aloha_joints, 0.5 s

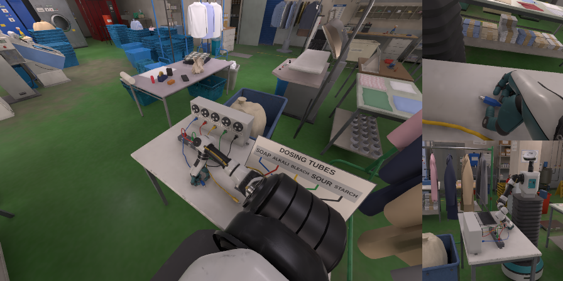R joints 11 33 86 72 -107 -60, 333 -325 826, -40 5 -91, 25 97 -6, 14, tips 18 26 107, 17 67 107, 7 44 74, -10 40 66, -21 39 59. Torso joints 408. Base. Head -49 44. Camera 49 -67 1515, 47 -54 -70, -75 -66 0
[0.190, 0.573, 1.505, 1.260, -1.861, -1.053, 0.15, 0.018, 0.026, 0.107, 0.017, 0.067, 0.107, 0.007, 0.044, 0.074, -0.010, 0.040, 0.066, -0.021, 0.039, 0.059, 0.408, 0.000, 0.000, 0.000, -0.849, 0.763]

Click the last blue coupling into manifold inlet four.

[0.241, 0.578, 1.352, 1.369, -1.885, -1.144, 0.15, 0.018, 0.027, 0.107, 0.018, 0.068, 0.107, 0.007, 0.044, 0.074, -0.010, 0.040, 0.065, -0.021, 0.039, 0.060, 0.408, 0.000, 0.000, 0.000, -0.849, 0.763]
